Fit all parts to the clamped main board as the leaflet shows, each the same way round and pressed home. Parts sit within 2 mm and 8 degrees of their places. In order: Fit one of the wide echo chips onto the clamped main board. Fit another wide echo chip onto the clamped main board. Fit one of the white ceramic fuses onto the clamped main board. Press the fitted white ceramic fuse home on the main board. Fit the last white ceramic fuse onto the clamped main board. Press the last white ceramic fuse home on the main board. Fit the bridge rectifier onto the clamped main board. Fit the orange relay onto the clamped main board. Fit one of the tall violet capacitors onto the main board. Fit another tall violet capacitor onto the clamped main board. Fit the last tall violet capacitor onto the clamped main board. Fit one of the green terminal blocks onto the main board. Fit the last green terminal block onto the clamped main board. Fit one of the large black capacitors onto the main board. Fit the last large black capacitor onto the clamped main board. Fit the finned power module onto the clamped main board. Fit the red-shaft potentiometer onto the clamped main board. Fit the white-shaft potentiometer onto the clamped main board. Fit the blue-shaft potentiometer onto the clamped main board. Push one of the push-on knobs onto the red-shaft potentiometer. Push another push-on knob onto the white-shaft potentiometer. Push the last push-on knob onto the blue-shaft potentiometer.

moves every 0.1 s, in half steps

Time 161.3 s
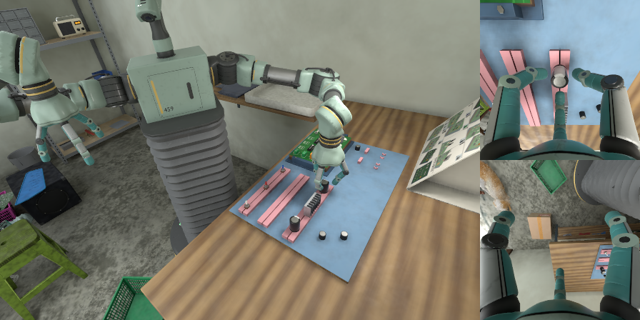C536 R384580384500600500596500527142t500418647i571541647m429541647e320548396 L555643399500600500598500481044t500530646i526485646m475485646e568586468

Lt500495499i494503498m506503498
Lt500501501i501499501m499500501
L499498502m498499501
Lt500502501
hold
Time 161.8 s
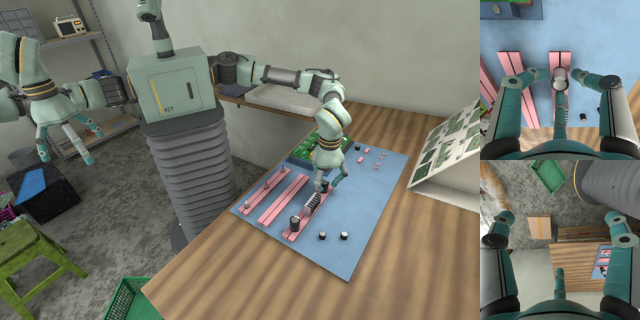C536 R384580384500600500596500527142t500418647i571541647m429541647e320548396 L555644399500600500598500481042t500529647i525485647m475486646e568587468

hold
Lt500495500i496503500m504502500
hold
Lt500495500i496503500m504502500
Lt500495500i496503500m504502500
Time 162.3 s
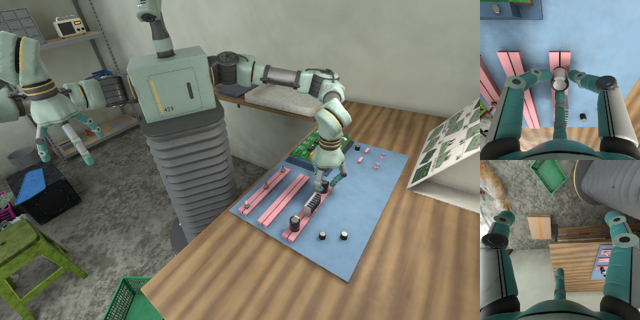C536 R384580384500600500596500527142t500418647i571541647m429541647e320548396 L555644399500600500598500481032t500523647i521488647m479488647e568587468

Lt500495500i496502500m504502500
Lt500495500i495502500m504503500
Lt500499500i499500500m500501500
Lt500493497i492505496m508505496
Lt500487493i484509491m516509491
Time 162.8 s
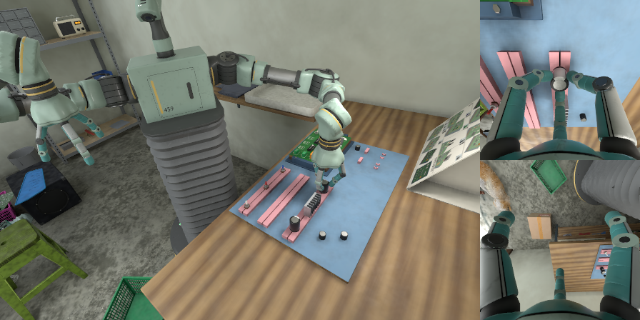C536 R384580384500600500596500527142t500418647i571541647m429541647e320548396 L555644399500600500598500481026t500520647i518489647m481489647e568587468

Lt500483492i479512488m521512488
L499492502m520511489
L499484502t500485493
L500464504
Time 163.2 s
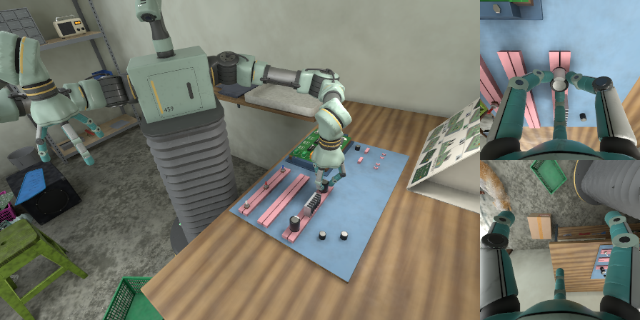C536 R384580384500600500596500527142t500418647i571541647m429541647e320548396 L555644399500600500598500481024t500519646i518490646m482489646e568587468

L504444512
L517430533
L533426563
L550438594
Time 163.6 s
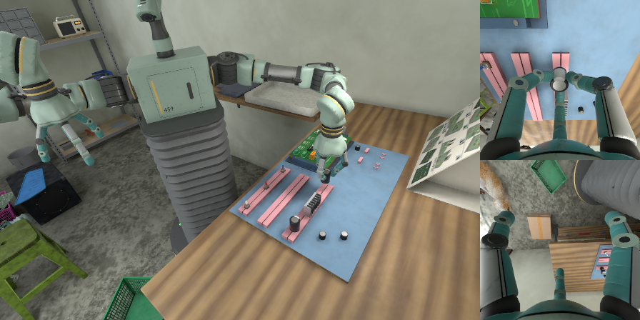C536 R384580384500600500596500527142t500418647i571541647m429541647e320548396 L557634403500600500598500481024t500519646i518490646m482489646e570581472

L563456616
L568474629
L573488633
L572494635
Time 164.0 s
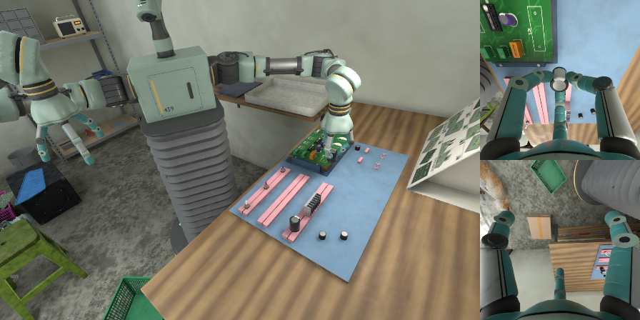C536 R384580384500600500596500527142t500418647i571541647m429541647e320548396 L568629422500600500598500481024t500519646i518490646m482489646e573575493

L572496635
L570496635
L570496635
L570498630
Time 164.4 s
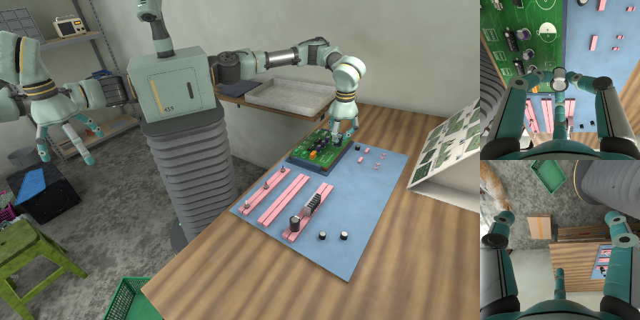C536 R384580384500600500596500527142t500418647i571541647m429541647e320548396 L581629444500600500598500481024t500519646i518490646m482489646e571568514

L566500624
L559506610
L548512593
L535522568
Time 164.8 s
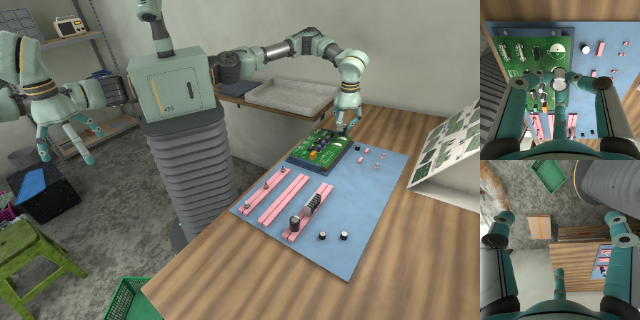C536 R384580384500600500596500527142t500418647i571541647m429541647e320548396 L591630463500600500598500481024t500519646i518490646m482489646e566561528

L520532541
L508536518
L501530507
L497518501
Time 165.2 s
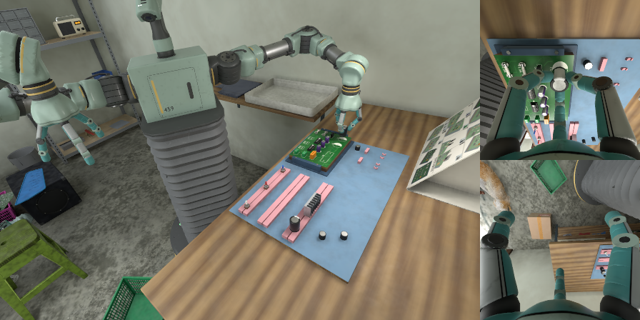C536 R384580384500600500596500527142t500418647i571541647m429541647e320548396 L594636468500600500598500481024t500519646i518490646m482489646e565560530

L497508501
hold
hold
hold
hold
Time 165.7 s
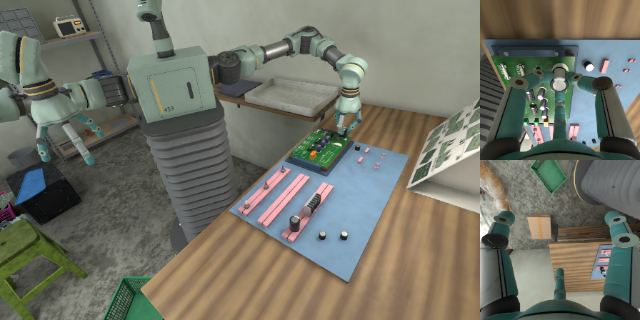C536 R384580384500600500596500527142t500418647i571541647m429541647e320548396 L594637468500600500598500481024t500519646i518490646m482489646e566561530

hold
L496496500
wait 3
L497496501
hold
hold
L500500500
L502502501501498498500
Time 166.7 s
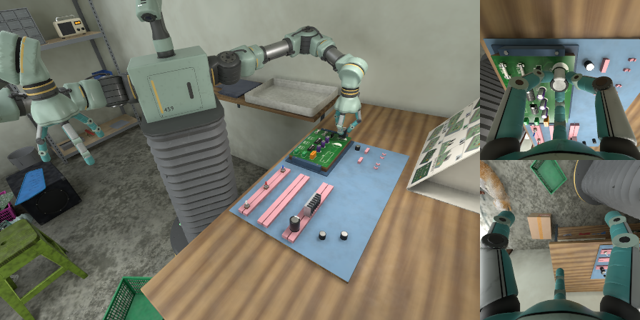C536 R384580384500600500596500527142t500418647i571541647m429541647e320548396 L594637467500600500598500481024t500519646i518490646m482489646e566561530

L502504501
L499504502
L499506502500498500500
L497506501
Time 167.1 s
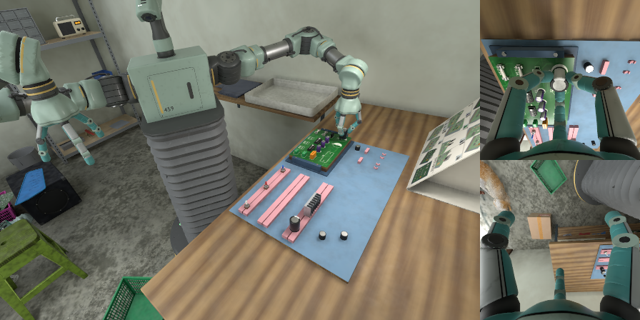C536 R384580384500600500596500527142t500418647i571541647m429541647e320548396 L594639467500600500598500482024t500519646i518490646m482489646e566561530

L497504501
L497502501
hold
hold
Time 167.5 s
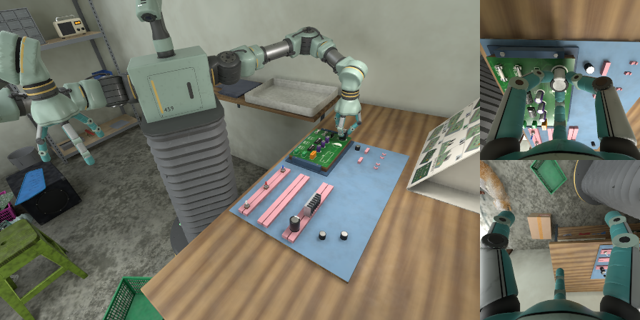C536 R384580384500600500596500527142t500418647i571541647m429541647e320548396 L594640467500600500599500483024t500519646i518490646m482489646e566561529

Lm520510489
hold
L497500501
L497506501
L497510501
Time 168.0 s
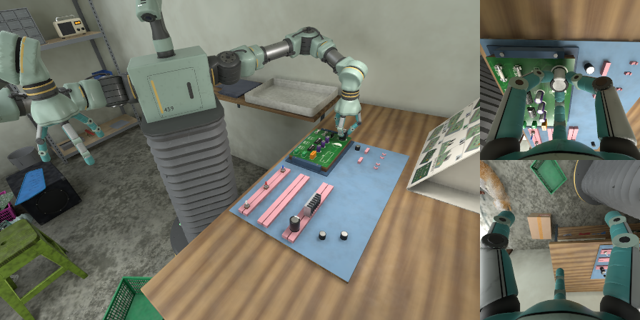C536 R384580384500600500596500527142t500418647i571541647m429541647e320548396 L594640467500600500599500483024t500519646i518490646m483489646e566561529

L497516501
L497518501
hold
hold
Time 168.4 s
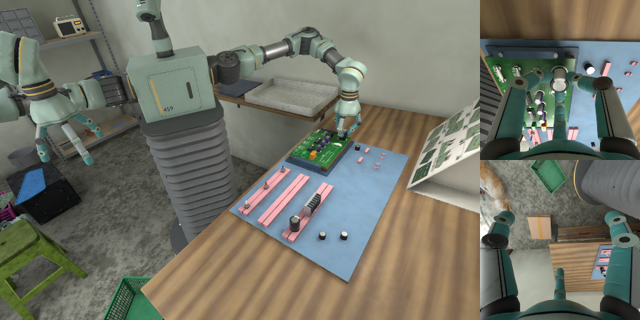C536 R383580384500600500596500527142t500418647i571541647m429541647e320548396 L594640467501600500599499483023t500519646i518490646m483489645e566561529

Li480511489m518511490
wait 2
L499508502t500492497i490506496m510506496
L499502502t500499500i499500500m501500500
L499500502t500501500i501499500m499499500
L499498502t500503500i502499500m498499500
L497494501t500504500i502499500m497498500
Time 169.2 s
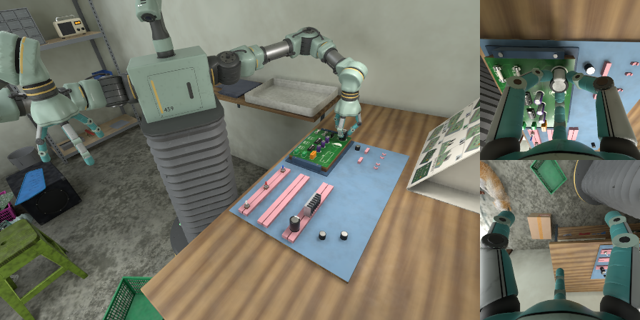C536 R384580384500600500596500527142t500418647i571541647m429541647e320548396 L594641467500600500599500483028t500521646i520489646m481488646e566561529

L497490501t500507500i505497500m495497500
L497482503t500506500m495497500e499504502
L496474500m497499500e499504502
L488458487t500502500m498500501e502504496
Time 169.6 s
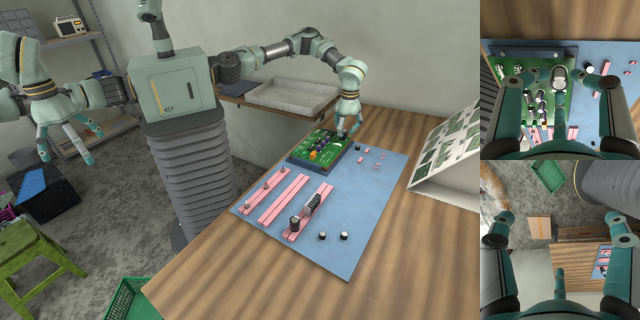C536 R384580384500600500596500527142t500418647i571541647m429541647e320548396 L594639467500600500598500483040t500528646i525487646m476486646e566562529

L476446469e507502483
L455446436e516516466
L436456407e525528439
L422472384500502500500
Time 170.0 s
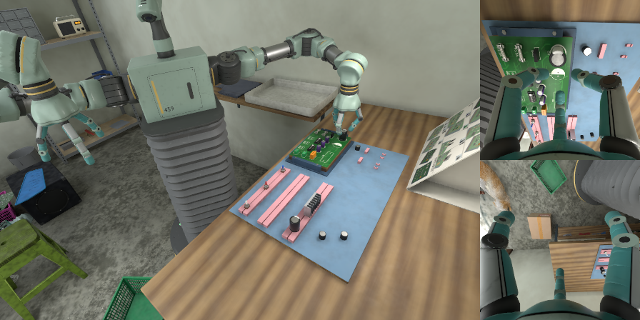C536 R384580384500600500596500527142t500418647i571541647m429541647e320548396 L588631459500600500598500483042t500529646i525486646m475486647e568563526

L415484375
L410492371
L408494370
L410496371
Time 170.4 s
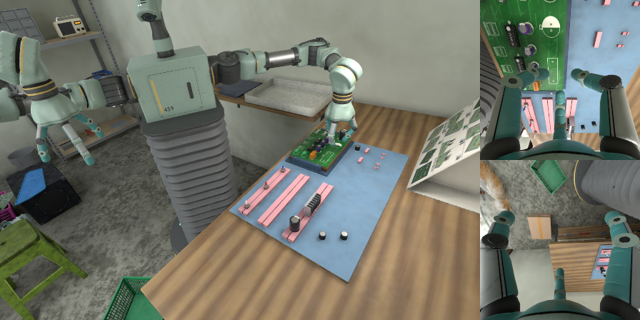C536 R384580384500600500596500527142t500418647i571541647m429541647e320548396 L575629438500600501598500482042t500529646i525486646m475486647e572570508

L410496372
L410496371
L408496370
L408498370
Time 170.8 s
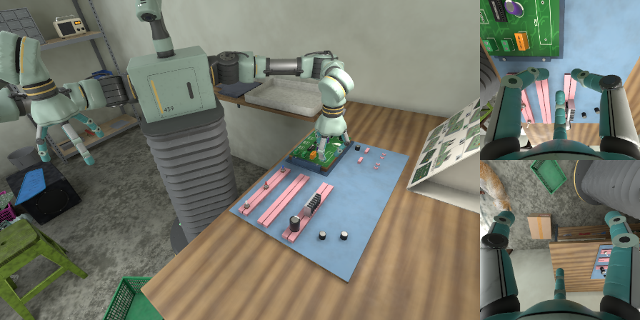C536 R384580384500600500596500527142t500418647i571541647m429541647e320548396 L560629416500600501598500482042t500529646i525486646m475486647e573578485

L410498371
L410498371
L410496371498502499500
L410496371
